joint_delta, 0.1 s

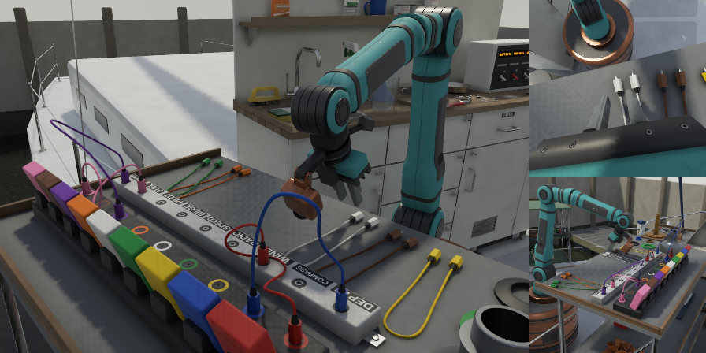R joints 11 4 101 4 103 8, 581 -87 67, -45 16 -88, 34 94 0, 28. Camera 1389 131 436, -83 -42 -37, -46 89 0

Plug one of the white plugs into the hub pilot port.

R499498509500493500500
